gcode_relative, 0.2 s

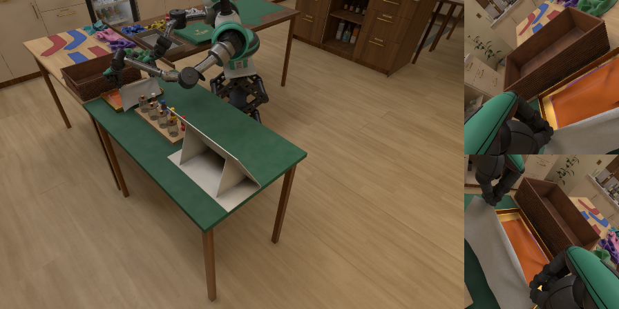R 486 171 960, -1 1 -100, 90 -43 -2, 0, tips 19 37 122, 25 47 125, 5 34 118, -10 43 56, -22 42 51. L 646 281 962, 0 1 -100, -70 72 1, 0, tips 16 -44 123, 24 -47 125, 6 -42 123, -10 -43 56, -22 -42 51. Base. Camera 215 1719 1792, -9 -72 -69, -99 11 2

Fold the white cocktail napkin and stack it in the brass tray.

T1 G91 G1 X11.6 Y-15.8 Z-3.0 A0.1 B-0.1 C-2.0 S0.0
T2 G91 G1 X10.1 Y-14.8 Z-3.6
